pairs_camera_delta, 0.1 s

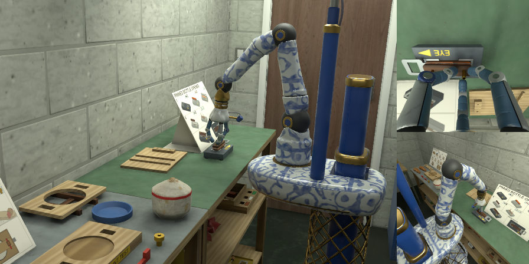R 82 36 1995, -10 95 28, -77 11 -63, 23, tips 0 -19 146, 17 10 146, -17 10 147. Base. Camera 619, 3 -97 -26

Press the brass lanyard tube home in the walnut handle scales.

position x=+0 y=-5 z=-1 rotation rx=-1.0 ry=+0.7 rz=-2.7 thumb thumb_x=+0 thumb_y=+0 thumb_z=+0 index index_x=+0 index_y=+0 index_z=+0 middle middle_x=+0 middle_y=+0 middle_z=+0 | base forward=+0 left=+0 turn_left=+0.0
